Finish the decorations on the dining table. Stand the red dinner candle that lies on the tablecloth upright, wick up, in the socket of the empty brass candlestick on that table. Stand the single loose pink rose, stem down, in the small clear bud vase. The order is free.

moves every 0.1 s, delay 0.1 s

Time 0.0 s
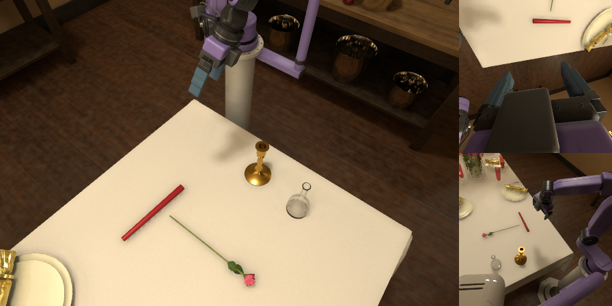C554 R484628397461591488460472413094e491559467

hold
R503507492499502498500
R507517479496504495500
R510525469494505492500
R511530462492507490500
R513532459492508489500
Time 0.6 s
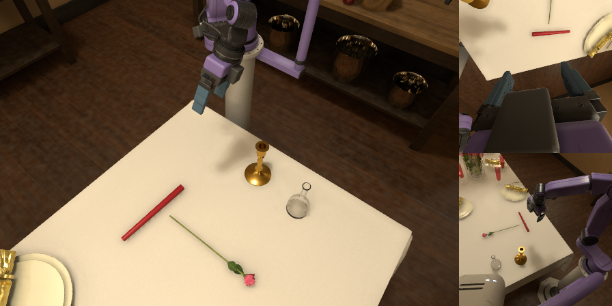C554 R488637387469594484452470417094e493560460

R513533458492507488500
R513533458491507488500
R512533458491508489500
R513533458491508489500
R513534459491507489460
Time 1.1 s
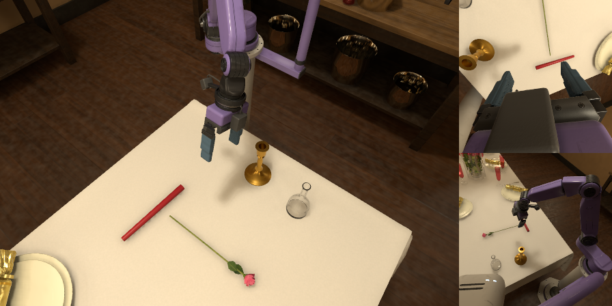C554 R495656363487596474434472431094e495567439

R513534459491507489460
R513534458491508489460
R512534459491508488500
R511534460491507488500
R511535460491507489482
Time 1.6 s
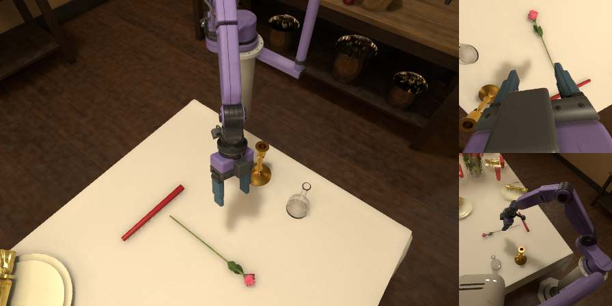C554 R503675341503592460419479446056e496580419

R512536461492508489500
R511536462492508489500
R510537463491508489500
R510538466491507489500
R510538469492507489500
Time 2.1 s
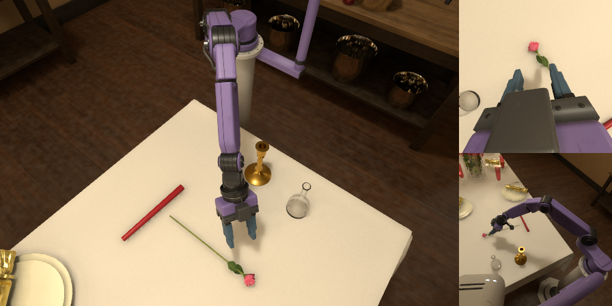C554 R510696320514583446408490461052e497603404

R508534474493506490500
R507529481493505492500
R504519488495503495500
R502508495498501498500
hold
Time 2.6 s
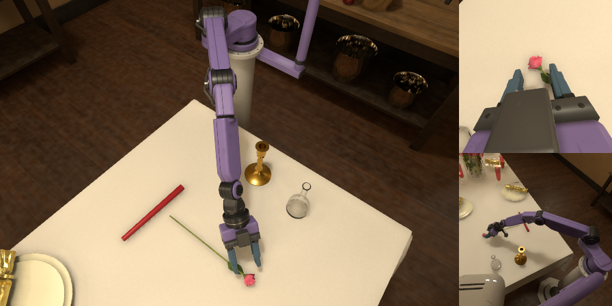C554 R513711309520574436405500470052e496630401

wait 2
R500500499
R502505494
R504511489
R505514487
R504514487
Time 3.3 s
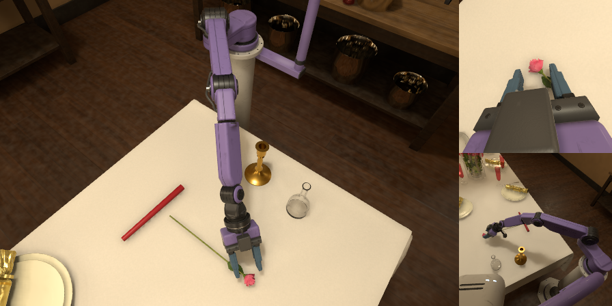C554 R514714307520574436405500470052e497634399

R503512490
R502509493
R501504496
hold
hold
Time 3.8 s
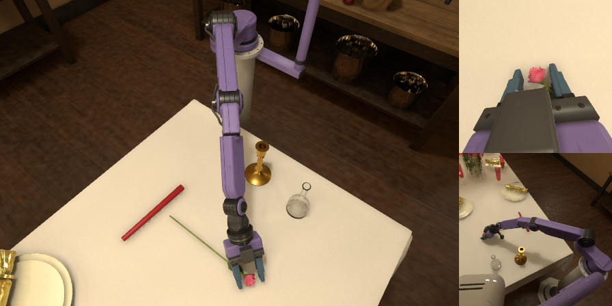C554 R516719302520574436405500470052e500642396

R500500500500500500483
hold
hold
hold
hold
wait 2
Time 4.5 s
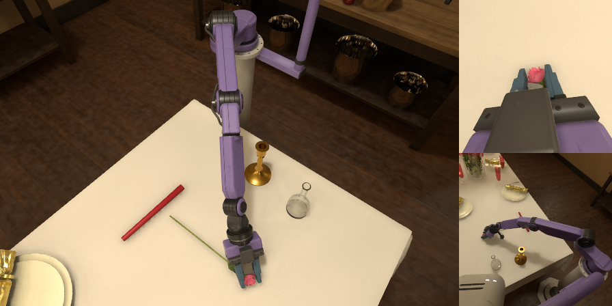C554 R516719302520574436405500470036e500642396

hold
R501485501502500497500
R501468502505500494500
R502457504509499493500
R506453506512497493500
R509452507514496493500
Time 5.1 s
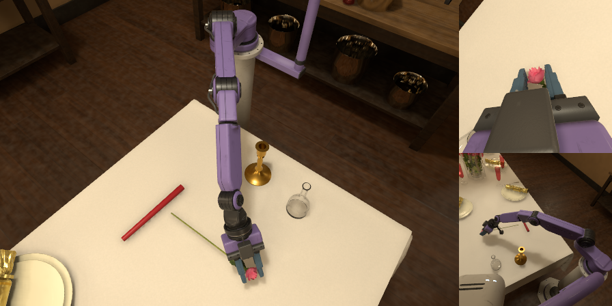C554 R517704303527578444405511470036e498631395

R508455508515496494500
R507464508514496496500
R505473507512496498500
R505477507510496498500
R504477508506497496500
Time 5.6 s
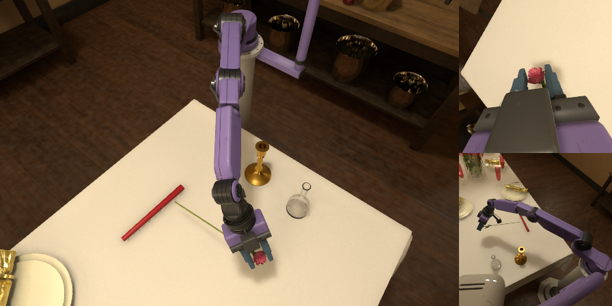C554 R520684307537587467409526468036e500624393

R503477508500498494500
R502477508497499493500
R503475510495500492500
R502470513491501489500
R498467516489501487500
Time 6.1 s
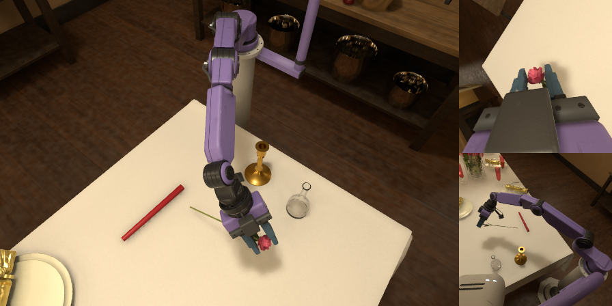C554 R522670312549580466414537464036e497612396

R494467519488501487500
R490467521488501487500
R485465522489501487500
R482464522489500488500
R482468519491500490500
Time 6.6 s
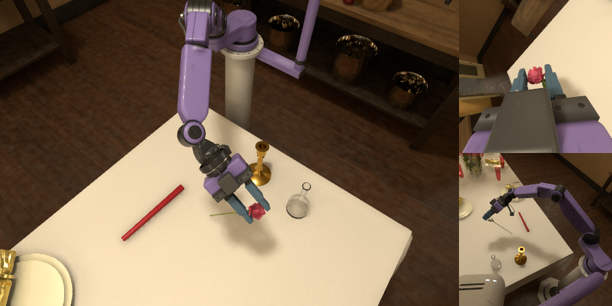C554 R516651323565556449424549457036e484593413

R485476514494500492500
R493488507497499496500
hold
R500500500500500500500
hold
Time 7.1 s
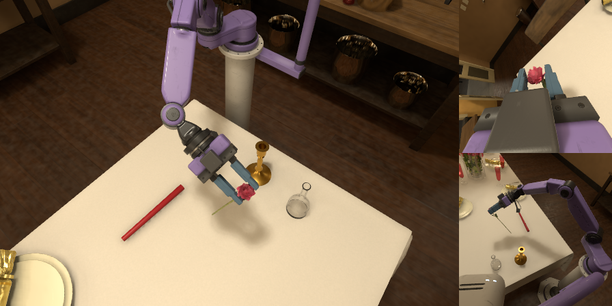C554 R511642328570546445429552453036e478588420

hold
hold
R502486501
R504470502499500499500
R506460506497501497500
R509456511496502496500
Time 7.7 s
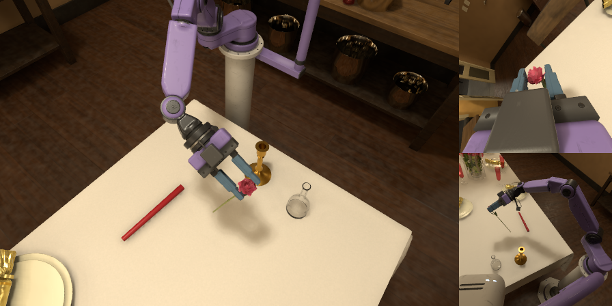C554 R512636329570545445429552453036e478585422

R515456515496502496500
R521458516495501495500
R526462517494501494500
R529466518494502494500
R534470520494502494500
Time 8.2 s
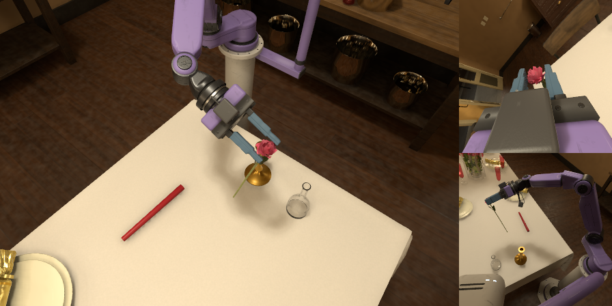C554 R521613337572533439432554450036e482573436

R537475521494502494500
R539481521494502494500
R540487522494502495500
R539495521494502495500
R537502519495502495500
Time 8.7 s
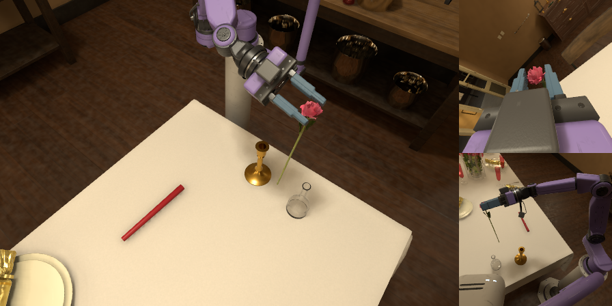C554 R541600349572518433436556447036e488566450

R531508513497501496500
R525510507
R514506503
R504502501
R500500500
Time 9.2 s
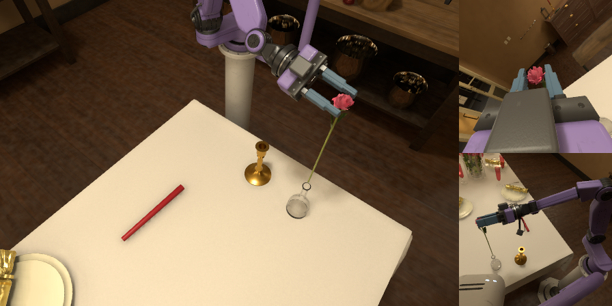C554 R556603356571511431438557445036e494566451

hold
hold
hold
R500510500499500500500
R500521500
R500531500
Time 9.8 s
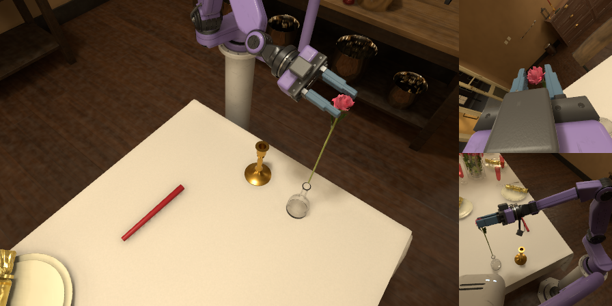C554 R556605356571510431438556445036e494566450

R500539500
R500543500
R499543500e506520481
R499541500
R500537500
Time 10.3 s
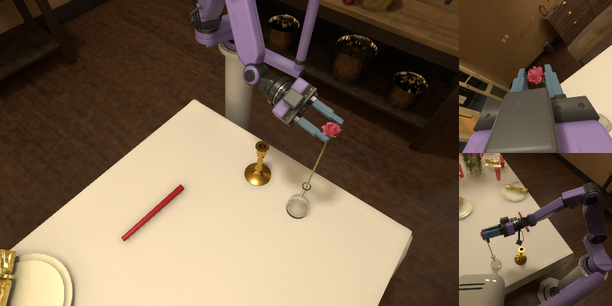C554 R556626356571510431438556445036e498574441

R501530500
R500521500
R500511500
hold
hold
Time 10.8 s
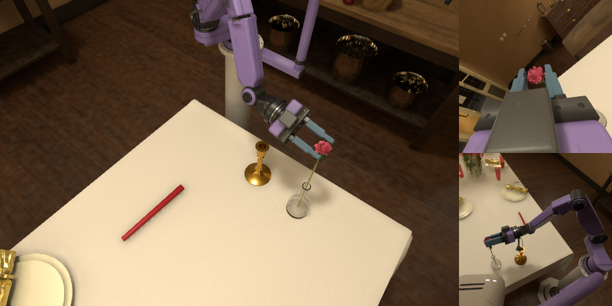C554 R556640356571510431438556445036e500581434

hold
R500500500500500500525
hold
hold
hold
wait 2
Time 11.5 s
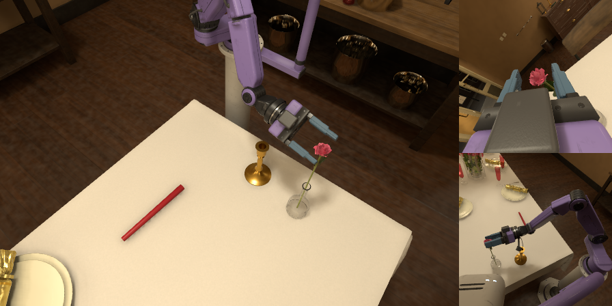C554 R556640356571510431438556445061e500581434

hold
hold
hold
hold
R488498511
R475496522502502500500
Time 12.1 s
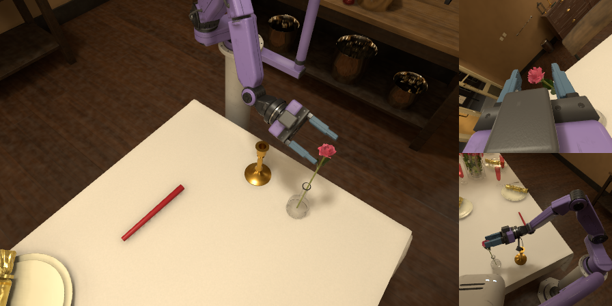C554 R556640356571510431438556445061e500581434

R464498523506505502500
R457501519510508505500
R452506515512510506500
R448512511513511506500
R447517507514512506500
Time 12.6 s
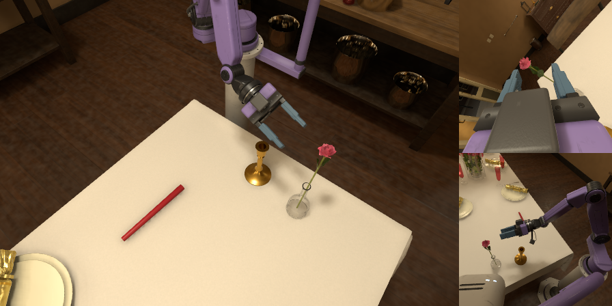C554 R536640366562524425429558460061e490572447

R448520505514512506500
R449522503514512506500
R449525502514512506500
R450527501513511506500
R451528500513511506471
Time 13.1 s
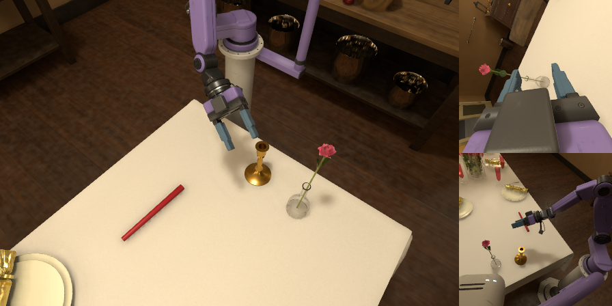C554 R506652368540550423417555493061e481569452

R453529499514512506500
R454531498514512506500
R455533498513512506500
R457535498513512506500
R458536498514512506500
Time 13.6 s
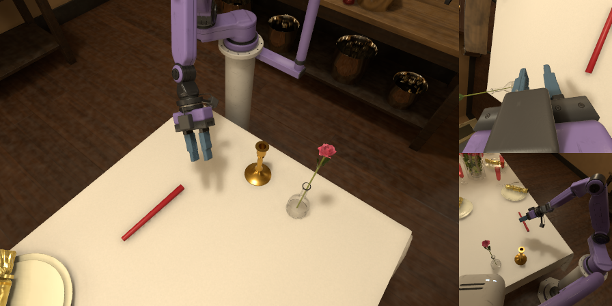C554 R480669367517572433413543525032e475573444

R460538497514512506500
R463540496513511507500
R466541496513511507500
R471542497513512506500
R477543496513511505500
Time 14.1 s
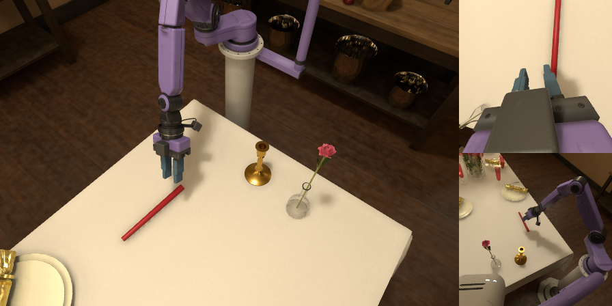C554 R458691365494588453418522552032e470584427

R484538496511509505500
R491531497509507504500
R495517498504504502500
R499505499501501501500
hold
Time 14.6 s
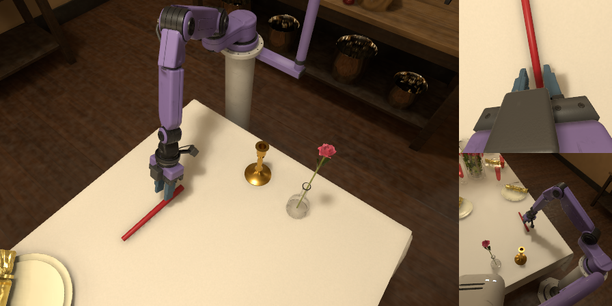C554 R450709364481594471426505567032e470597412

hold
R498508496
R496516494
R496518494499500500500
R496517494
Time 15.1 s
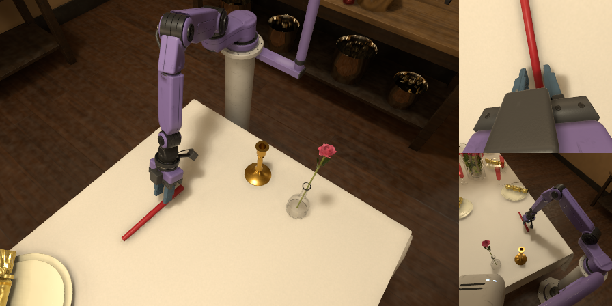C554 R449713362480594471426505567032e470601410

R497514495
R498510496
R499505498
hold
hold
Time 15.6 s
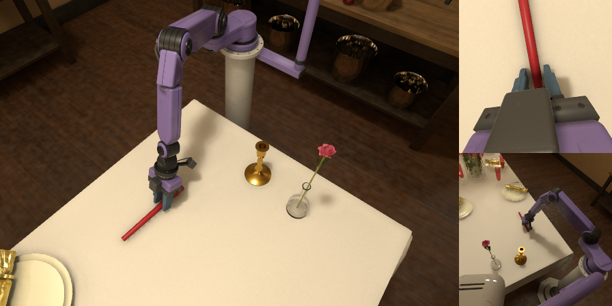C554 R448720360480593470426505567032e468607408

R500500500500500500468
hold
hold
hold
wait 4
R501483500499500501500
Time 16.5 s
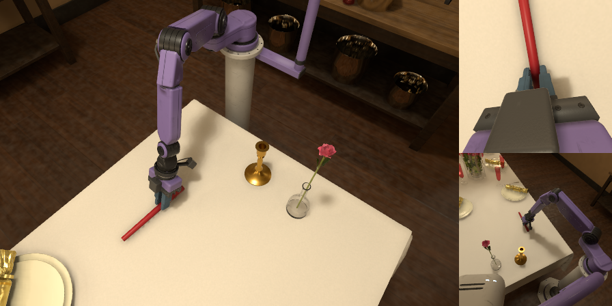C554 R448720360480593470426505567018e468608408

R502467500497500502500
R504465501495500504500
R505468501494499505500
R506468501492499506500
R509464502491499507500e510480528
